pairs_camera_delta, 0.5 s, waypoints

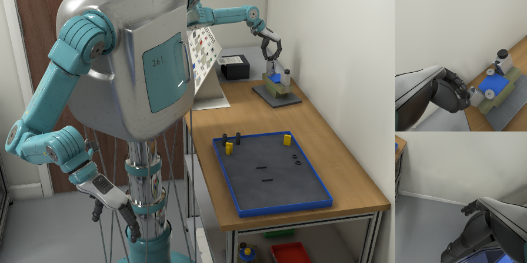R -189 217 1176, 1 85 52, 86 26 -44, 96, tips 15 -12 123, 21 106 124, 4 106 125. L 314 -325 2219, 0 85 53, -97 12 -20, 20, tips 14 -31 124, 24 -66 125, 6 -65 126. Base. Camera 1888, -1 -85 -52

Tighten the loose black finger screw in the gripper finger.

R: position x=+0 y=+0 z=+0 | L: position x=+1 y=+0 z=+0 rotation rx=-0.4 ry=-47.2 rz=-29.5 grip=+5 thumb thumb_x=+0 thumb_y=+4 thumb_z=+0 index index_x=+0 index_y=+0 index_z=+0 middle middle_x=+0 middle_y=-2 middle_z=+0 | base forward=+0 left=+0 turn_left=+0.0
